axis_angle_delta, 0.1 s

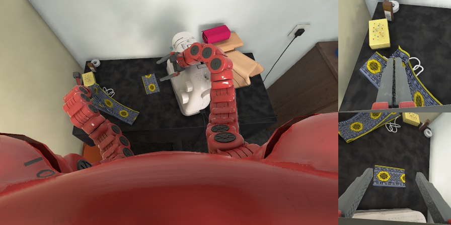R 651 5 214, 18 71 -68, 91 13 38, 80. L 624 390 136, 67 17 -73, 25 -97 1, 2. Camera 143 -4 846, 39 -3 -92, -7 -100 0

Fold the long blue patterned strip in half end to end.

right position: 0.0 0.0 0.0; rotation: 0.73 0.09 0.68 0.1
left position: 2.5 4.0 -3.4; rotation: 0.12 0.00 0.99 8.1; gripper: 0.0
